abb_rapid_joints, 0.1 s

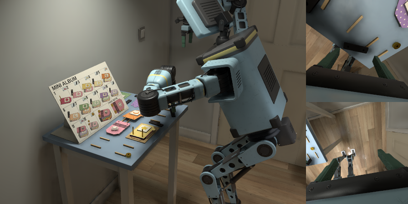R joints 12 137 32 108 -46 81 -144, 439 -305 286, 0 0 -100, 0 -100 0, 110. L joints 105 49 -78 137 87 -86 -61, 342 141 58, -7 -20 -98, 55 -83 13, 92. Torso joints 356. Base. Camera -253 1552 813, 41 -80 -44, -89 -45 0
T_ROB_R: MoveAbsJ [12.4,137.0,31.7,108.4,-46.4,81.3,-144.1], vmax, fine, tool0;
T_ROB_R: g_MoveTo 110.0;
T_ROB_L: MoveAbsJ [104.6,49.1,-78.2,136.8,87.0,-86.1,-60.8], vmax, fine, tool0;
T_ROB_L: g_MoveTo 91.9;
Set_torso [355.7];
Set_base [0.0,0.0,0.0];

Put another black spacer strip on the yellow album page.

T_ROB_L: MoveAbsJ [103.2,48.5,-79.5,135.6,85.7,-86.0,-62.4], vmax, fine, tool0;
Set_base [-0.1,-0.2,0.0];
